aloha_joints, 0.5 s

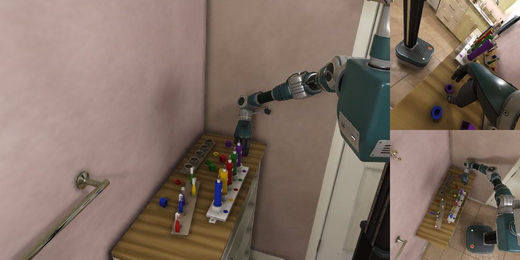R joints 4 65 -22 40 116 -83 -133, 281 -572 893, -1 0 -100, 17 98 0, 41, tips 15 19 124, 24 74 125, 6 75 125, -10 40 66, -21 39 60. Torso joints 901. Base. Camera 489 792 1703, 2 -89 -46, -100 -3 1
[0.064, 1.134, -0.376, 0.705, 2.022, -1.455, -2.314, 0.42, 0.015, 0.019, 0.124, 0.024, 0.074, 0.125, 0.006, 0.075, 0.125, -0.010, 0.040, 0.066, -0.021, 0.039, 0.060, 0.901, 0.000, 0.000, 0.000]

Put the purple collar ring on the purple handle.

[0.111, 1.101, -0.394, 0.644, 1.992, -1.465, -2.344, 0.28, 0.015, 0.026, 0.124, 0.024, 0.068, 0.125, 0.006, 0.069, 0.125, -0.010, 0.040, 0.066, -0.021, 0.039, 0.059, 0.901, 0.000, 0.000, 0.000]
